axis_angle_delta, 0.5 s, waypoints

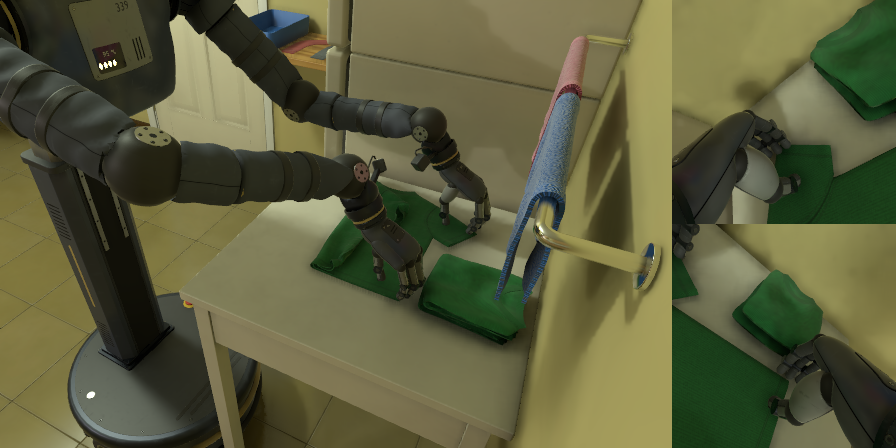R 626 71 828, -3 0 -100, 100 4 -3, 31, tips 15 24 124, 21 70 125, 4 70 125, -12 70 122, -27 73 109. L 680 299 827, 0 0 -100, -100 -6 0, 36, tips 15 -21 124, 21 -73 126, 4 -73 126, -12 -73 122, -27 -75 109. Base. Camera 802 -524 1422, -36 71 -61, 88 47 4

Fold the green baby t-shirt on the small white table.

right position: 0.1 0.0 -0.9; rotation: -0.39 -0.90 -0.20 0.1; gripper: 3.1; thumb: 0.0 0.1 0.0; index: 0.0 0.0 0.0; middle: 0.0 0.0 0.0; ring: 0.0 0.0 0.0; little: 0.0 0.0 0.0
left position: 0.0 -0.1 -0.9; rotation: 0.11 -0.02 -0.99 0.8; gripper: 3.6; thumb: 0.0 0.0 0.0; index: 0.0 0.1 0.0; middle: 0.0 0.1 0.0; ring: 0.0 0.1 0.0; little: 0.0 0.0 0.0
base: -0.1 0.0 0.0
